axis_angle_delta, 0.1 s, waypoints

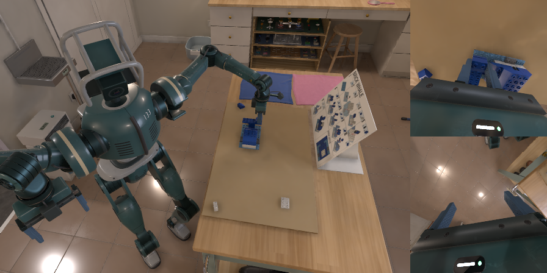R 339 -340 378, 0 0 -100, 0 100 0, 110. L 255 575 80, 1 0 -100, 57 -82 0, 31. Base. Camera 854 -283 1008, -54 45 -71, 68 73 -5

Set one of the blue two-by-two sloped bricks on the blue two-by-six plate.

right position: 0.0 0.0 0.1
left position: -0.1 0.0 -0.1; rotation: -0.10 0.83 -0.55 0.1; gripper: 4.0
base: 0.0 0.0 0.0
